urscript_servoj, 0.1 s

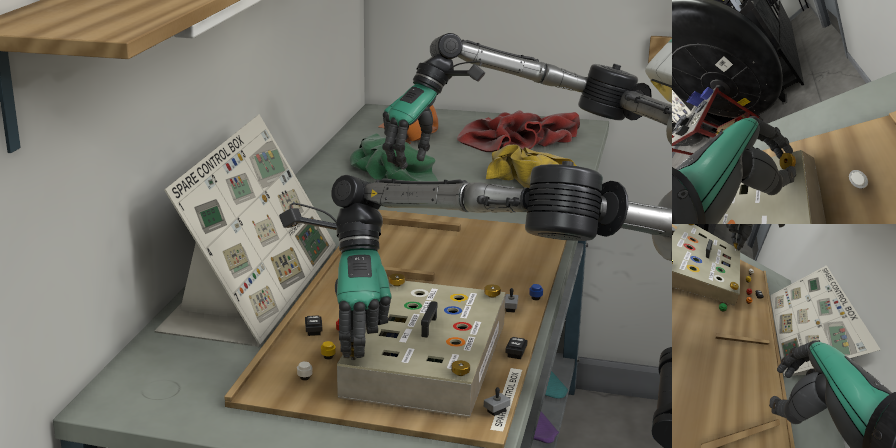R joints 108 40 -76 62 106 -76 -35, 662 -198 185, 0 -1 -100, 54 84 0, 37, tips 15 21 124, 23 72 125, 6 73 125, -10 40 66, -21 39 60. L joints 127 36 -128 66 89 -103 130, 600 392 99, 0 0 -100, 34 -94 0, 18, tips 15 -30 124, 23 -62 125, 6 -63 125, -10 -43 55, -22 -42 51. Torso joints 170. Base. Camera 162 1782 898, 29 -88 -38, -95 -31 -2
servoj([1.8810, 0.6895, -1.3314, 1.0808, 1.8494, -1.3282, -0.6025]) # right
rq_move(158) # right
set_thumb([0.015, 0.021, 0.124]) # right
set_index([0.023, 0.072, 0.125]) # right
set_middle([0.006, 0.073, 0.125]) # right
set_ring([-0.010, 0.040, 0.066]) # right
set_little([-0.021, 0.039, 0.060]) # right
servoj([2.2212, 0.6325, -2.2380, 1.1512, 1.5600, -1.7910, 2.2617]) # left
rq_move(208) # left
set_thumb([0.015, -0.030, 0.124]) # left
set_index([0.023, -0.062, 0.125]) # left
set_middle([0.006, -0.063, 0.125]) # left
set_ring([-0.010, -0.043, 0.055]) # left
set_little([-0.022, -0.042, 0.051]) # left
set_torso([0.170])
set_base([0.000, 0.000, 0.0000])

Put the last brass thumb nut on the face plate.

rq_move(157) # right
set_index([0.023, 0.073, 0.125]) # right
set_little([-0.021, 0.039, 0.059]) # right
servoj([2.2152, 0.6348, -2.2373, 1.1555, 1.5570, -1.7854, 2.2677]) # left
rq_move(246) # left
set_thumb([0.015, -0.040, 0.121]) # left
set_index([0.023, -0.057, 0.124]) # left
set_middle([0.006, -0.058, 0.123]) # left
set_ring([-0.010, -0.044, 0.055]) # left
set_little([-0.021, -0.042, 0.051]) # left
set_base([0.000, 0.000, 0.0001])
